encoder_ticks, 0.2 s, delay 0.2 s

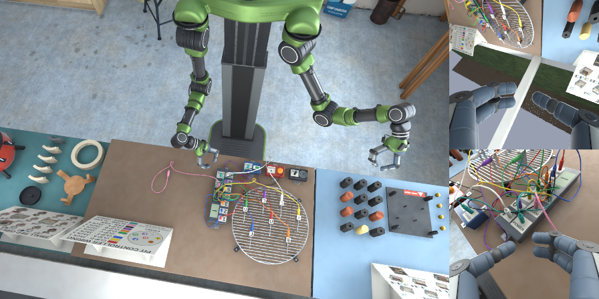R joints 9 -9 103 61 -106 32, 453 -97 936, 46 54 -71, 71 -70 -7, 23, tips 0 -21 129, 12 20 130, -12 19 130. L joints 60 35 107 30 -100 -120, 504 610 1289, 71 -43 -55, 26 90 -36, 22, tips 0 20 129, 12 -19 131, -12 -19 130. Torso joints 734. Base. Camera 998 54 2389, -40 -6 -91, -14 99 0
2148,1947,3224,2739,843,2412,23,0,-21,129,12,20,130,-12,19,130,2727,2448,3269,2389,914,685,22,0,20,129,12,-19,131,-12,-19,130,734,0,0,2048

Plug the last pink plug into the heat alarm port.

2148,1947,3224,2739,843,2412,23,0,-21,129,12,19,130,-12,19,130,2727,2448,3269,2389,914,685,22,0,20,129,12,-20,130,-12,-19,130,734,0,0,2048
